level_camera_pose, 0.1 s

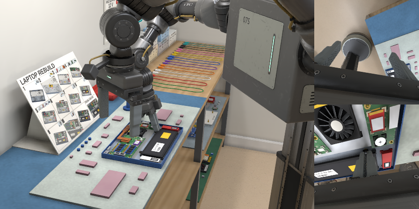R 29 726 1572, 33 94 -10, 29 0 96, 4. L -68 395 881, 0 100 0, -62 0 79, 110. Base. Camera 766, 2 37 93, 100 -4 0
R507682643533594490529500596004 L483599470500600500438500579110 B500500500

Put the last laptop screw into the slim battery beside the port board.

R507682643533594490529500596019
